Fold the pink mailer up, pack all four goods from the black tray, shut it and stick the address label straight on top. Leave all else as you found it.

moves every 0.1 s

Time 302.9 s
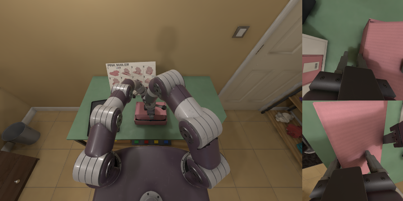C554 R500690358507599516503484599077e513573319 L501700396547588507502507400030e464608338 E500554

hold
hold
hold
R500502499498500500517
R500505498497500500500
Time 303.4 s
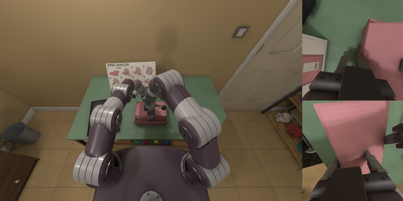C554 R500690357507599515503485599079e513573319 L501700396547588506502506400030e464608338 E500554

R501509498495500500500
R501507497494500500500
R501506496493500500500
R500506495492500500500
R500508495492500500500 L500500499
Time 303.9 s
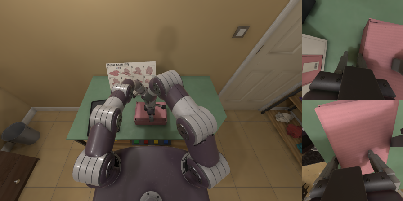C554 R500693357507600505503495600094e513577322 L501700395547588506502506400030e464607338 E500554

R501509495
R501509496498500500500
R501508496
R501508496
R501506497
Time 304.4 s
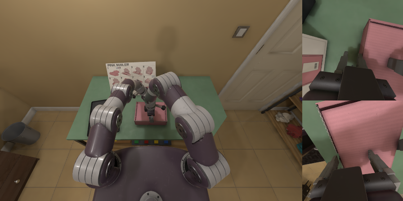C554 R500697356506600501503498600094e513580324 L501700395547588506502506400030e464607337 E500554

R501506496
R501506496
hold
hold
R501492497
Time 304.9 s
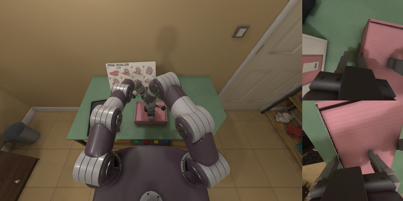C554 R500697356506600503503497600094e513580324 L501700396547588507502507400030e464608338 E500554

R501479497
R500469499
R500469499
R500480499
hold
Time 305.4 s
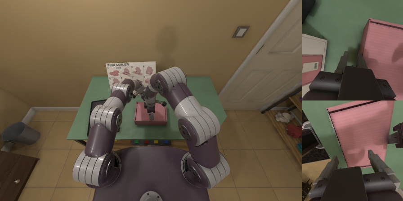C554 R500685355507600501503499600094e515571320 L501700395547588506502506400030e464607338 E500554

hold
R500499499
R501498499500499501460 L499498499
R505495501503499506460 L494488503505497500500
R510492505508499511460 L487477507510495500500
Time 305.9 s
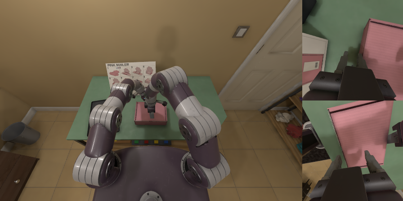C554 R500685355505600501502499600073e517570319 L501700395547588507502507400030e463605337 E500554

R515490509513498510472 L476474504509495500500
R519490513516498507500 L466477499506497500500
R520490516517499505500 L459480497504497500500
R520491519518499504500 L458482496503498500500
R520491522519499503500 L457486495502499500500
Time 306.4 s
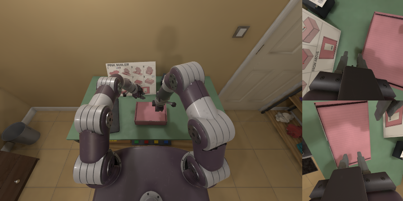C554 R509680363490596526501474597030e526563317 L484688397547586523510520403030e453591332 E500554

R520491526519499502500 L458489493e476488497
R519494538517503499500 L473494494e485492500
R516499550515508496500
R515502554513510495500
R514501555513511495500
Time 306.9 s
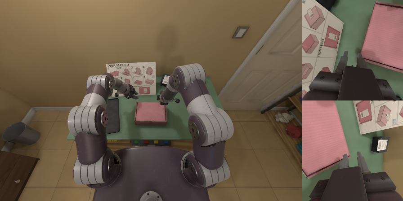C554 R519679386496583556506445583030e530569323 L471685395546585524510522403030e446588331 E500554

R513500554514511495500
R513500554514510494500 L500499498
R513500554514510494500
R512500554514511495500
R512500554514511495500
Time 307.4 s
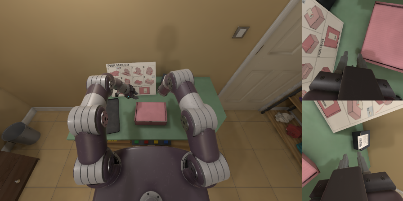C554 R526679412514569571513428568030e527584333 L471685395546585524510522403030e446588331 E500554

R511499550513509495500
R506499530509505497500
R501498510
hold
hold
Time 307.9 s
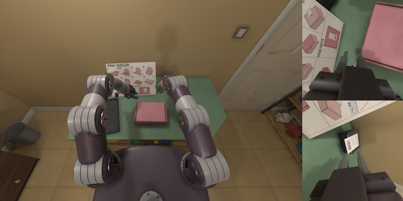C554 R530679428525557578516418555030e527595337 L471685395546585524510521403030e446588331 E500554

hold
R500500500
R501507502501500500500
R503519506502500500500
R505529510504500499500
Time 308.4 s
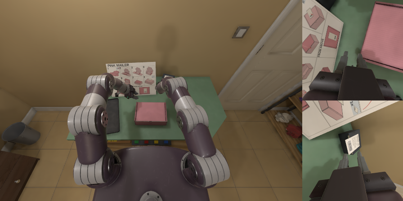C554 R530683430525556579516417554030e527600338 L471685395546585524510521403030e446588331 E500554

R506531512505499499500
R505528513505499499500
R505522515505499499500
R505514515504500499500
R505506514
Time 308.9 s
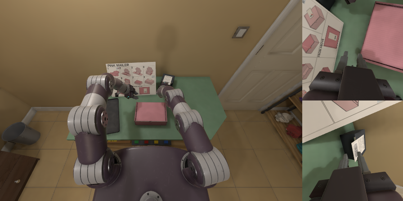C554 R533696438526549583514413547030e529621339 L471685395546585524510521403030e446588331 E500554

R505501514
R505500514501499500500
R503499510
R502498504
R501498500
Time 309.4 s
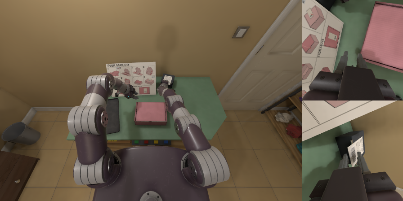C554 R535697444526549583513413547030e531631338 L471685394546585524510521403030e446588331 E500554

hold
hold
R500497499501500500470
R500496498
R500495498500500500500
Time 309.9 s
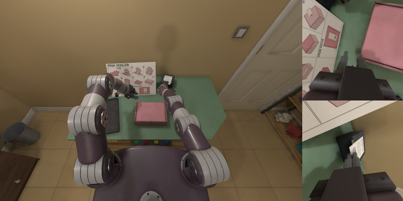C554 R535696444527547584514412545002e530631339 L471685395546585524510521403030e446588331 E500554

R501499499
R501504497
R501501497
R502495498497500501500
R502486499496500502500
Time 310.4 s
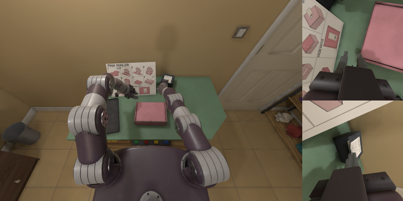C554 R535694444526549583514413546000e530628339 L471685395546585524510521403030e446588331 E500554

R502476499497500502500
R502471497497500502500
R501467495496500501500
R500462494495500501500
R499461493495500501500
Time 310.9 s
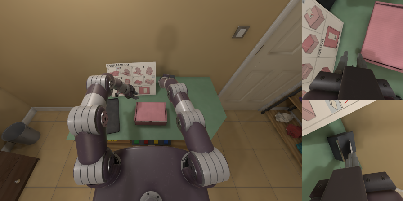C554 R535681444525554581516416551000e531608341 L471685395546585524510521403030e446588331 E500554

R499463493496500502500
R499476494497500501500
R500490496
hold
hold
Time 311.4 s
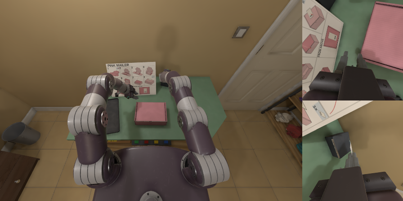C554 R534669442524558578517419556000e531598340 L471685395546585524510521403030e446588331 E500554

R496499477499499500500
R490498455498497500500
R487496445498495501500
R488498445497495501500
R488499446497496500500
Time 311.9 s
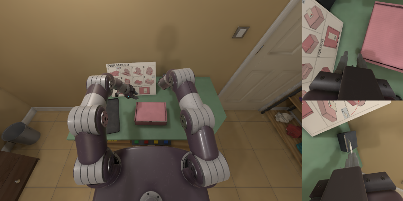C554 R529669423518560578514420559000e529581333 L471685395546585524510521403030e446588331 E500554

R488500447497496500500
R485500448496495501500
R482500449496495501500
R478500451497495500500
R476501451497495500500 L503499500
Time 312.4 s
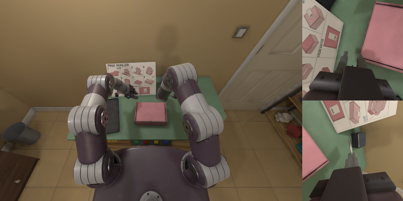C554 R520669396511564576509423564000e524569323 L471685395546585524510521403030e446588331 E500554

R476501451497495500500 L517502503500500501500
R476501452497495501500 L532505505499501501500
R477501452497495501500 L539509505498501500500
R477502453497495500500 L539513504497501500500
R480509465497495500500 L537517502495502500500
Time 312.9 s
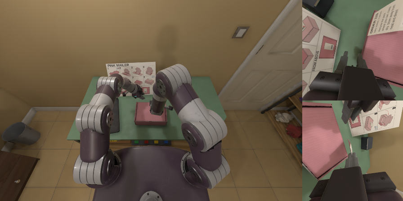C554 R509669373505567574504426567000e514564313 L484688397546586521509519402030e455594334 E500554

R485515477497496500500 L536520500493504500500
R492512489 L536523499493504500500
L533522499493504500500
L521513498
R500499499
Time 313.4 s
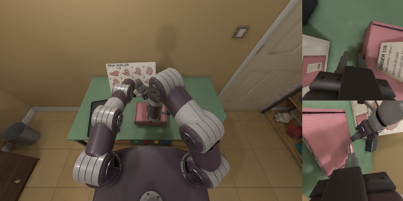C554 R503674365501570572501428570000e510566311 L502700397547588506502506400030e464609338 E500554

hold
hold
hold
hold
hold
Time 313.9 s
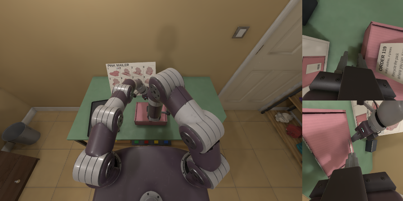C554 R503674365501570572501428570000e510566311 L502700397547588507502507400030e465609338 E500554

hold
hold
R501507499
R502514499501500501500
R502517496
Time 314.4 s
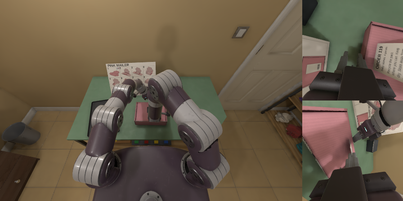C554 R504678365501569572502428569000e509569313 L502700397547588507502507400030e465609338 E500554

R501516491
R500515489
R500515489
R500516489
R500516489
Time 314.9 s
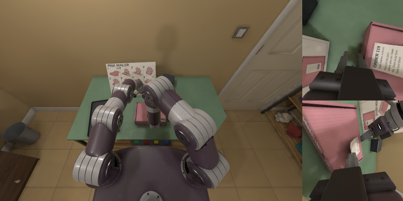C554 R503687360501569572502428569000e505577315 L502700397547588507502507400030e465609338 E500554

R500515489
R500514490
R501509493
hold
hold
hold
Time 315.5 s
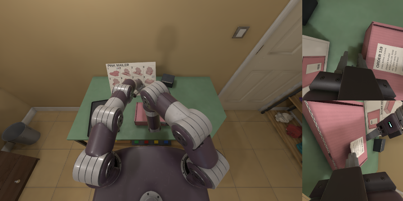C554 R503692357501569572502428569000e502583315 L502700397547588507502507400030e465609338 E500554

hold
hold
R500498498500500499518
R500496496
R500494491
R500493487
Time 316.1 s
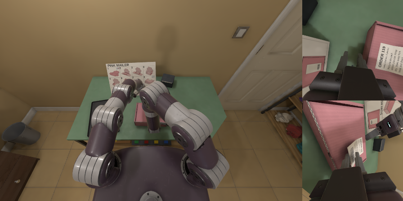C554 R503690355501569572501428569018e502582313 L502700397547588507502507400030e465609338 E500554

R500493487
R500495492
R501497507499500500500
R501501518498500500500
R501508515
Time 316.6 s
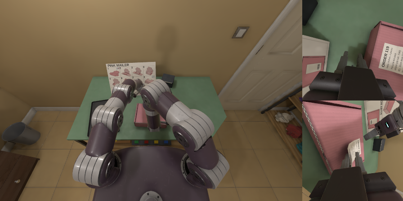C554 R503690357501570571501429570018e503580314 L502700397547588507502507400030e465609338 E500554

R500511505
R500508499
hold
hold
hold
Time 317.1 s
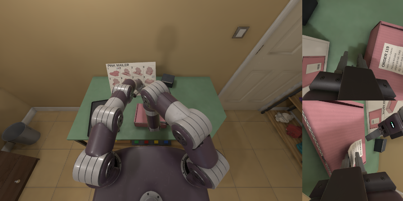C554 R503693357501571571501429571018e503583315 L502700397547588507502507400030e465609338 E500554

R501499493500501500500 L502499497500501500500
R501498486500502500500 L503499494500502500500
R500498483500503500500 L504499492500502500500
R501498484500503500500 L504499491500502500500
R501498485500502500500 L504499492500502500500
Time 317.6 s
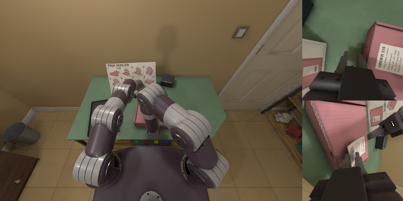C554 R504692351504571571504429571018e499583312 L504700394547588505499506400030e466607338 E500554

R501497485500502500500 L504499493499502500500
R500495485 L503499493499502500500
R499494486 L503499493500502500500
R500496491 L502499495
L501499497500501500500
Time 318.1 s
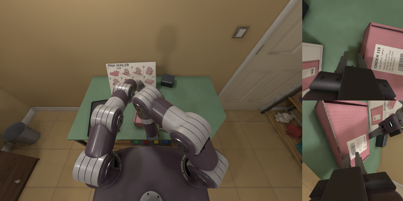C554 R504690345505571570505429571018e496581307 L505700392547588503496506400030e466606337 E500554

hold
hold
R498499506
R497498512
R497498515
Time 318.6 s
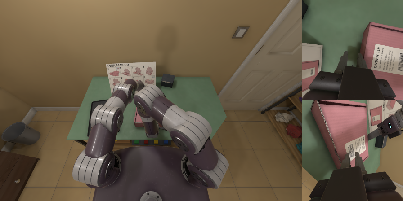C554 R503690348505571570505429571018e497581308 L505700391547588503495506400030e466606337 E500554

R497499514
R499504509
R499509504
R500507501
hold
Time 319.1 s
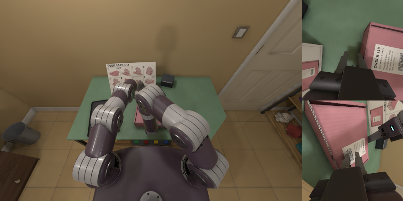C554 R502693352505571570505429571018e498583311 L505700391547588503495506400030e466606337 E500554

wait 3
R500500499
R500503499
R500504499
hold
R501501503
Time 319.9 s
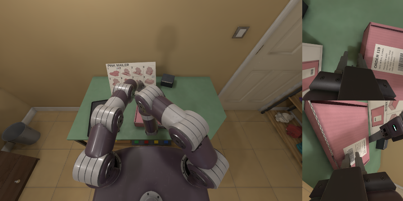C554 R502694352505571570505429571018e498585311 L505700391547588503495506400030e466606337 E500554

R501501509
R502501514
R502501515
R502501515
R501500517
